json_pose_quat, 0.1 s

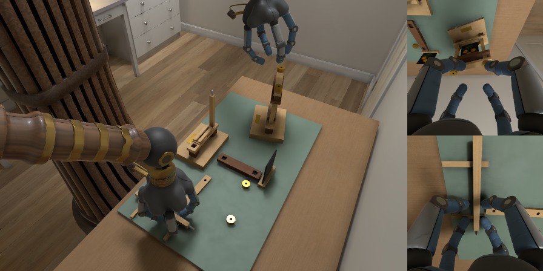R 480 -287 38, 0 0 -100, 82 58 0, 43, tips 0 -32 179, 32 0 179, 0 31 179, -31 0 179. L 604 219 289, 37 -2 -93, -54 81 -23, 63, tips 0 41 179, 41 0 178, 0 -41 179, -41 -1 179. Base. Camera 714 -577 720, -29 64 -72, 92 40 -2
{"right": {"position": [0.480, -0.287, 0.038], "rotation": [0.002, -0.460, -0.888, -0.001], "gripper": 0.043, "thumb": [0.000, -0.032, 0.179], "index": [0.032, 0.000, 0.179], "middle": [0.000, 0.031, 0.179], "ring": [-0.031, 0.000, 0.179]}, "left": {"position": [0.604, 0.219, 0.289], "rotation": [0.175, -0.303, 0.934, -0.067], "gripper": 0.063, "thumb": [0.000, 0.041, 0.179], "index": [0.041, 0.000, 0.178], "middle": [0.000, -0.041, 0.179], "ring": [-0.041, -0.001, 0.179]}, "base": [0.000, 0.000, 0.000]}

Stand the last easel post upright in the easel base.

{"right": {"gripper": 0.040, "thumb": [0.000, -0.029, 0.179], "index": [0.029, 0.000, 0.179], "middle": [0.000, 0.029, 0.179], "ring": [-0.028, 0.000, 0.179]}, "left": {"thumb": [0.000, 0.042, 0.179], "index": [0.042, 0.000, 0.178], "middle": [-0.001, -0.042, 0.178], "ring": [-0.042, 0.000, 0.179]}}
